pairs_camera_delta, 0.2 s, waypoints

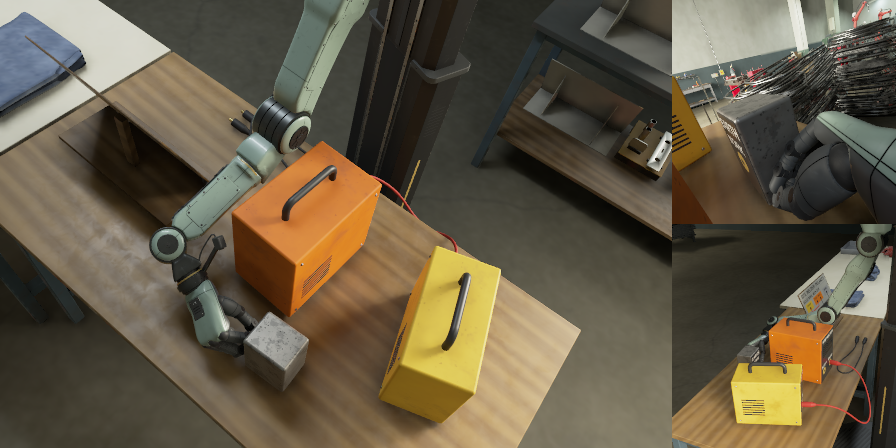R -164 236 1133, 70 47 54, -1 76 -64, 0, tips 13 40 149, 27 46 141, 6 53 144, -14 50 73. Base. Camera 1118, 12 -55 -83

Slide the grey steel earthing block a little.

position x=-1 y=-2 z=+0 rotation rx=+0.6 ry=-1.0 rz=-1.0 thumb thumb_x=+2 thumb_y=+7 thumb_z=-1 index index_x=+8 index_y=+19 index_z=+9 middle middle_x=+0 middle_y=+14 middle_z=+6 ring ring_x=+0 ring_y=+0 ring_z=+0 | base forward=+0 left=+0 turn_left=+0.2
